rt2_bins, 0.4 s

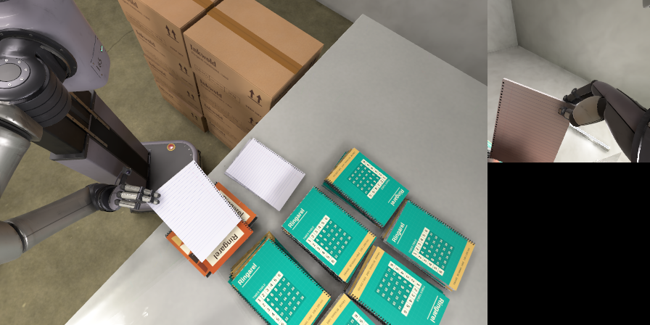R 239 -326 1027, 96 -26 -7, 6 -2 100, 0, tips 14 35 102, 20 47 106, 6 45 106, -8 37 47. Camera 416 -447 1575, 5 33 -94, 100 -7 3

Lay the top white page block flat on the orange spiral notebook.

0 126 126 128 127 128 127 255 128 128 128 128 128 128 128 128 128 128 128 128
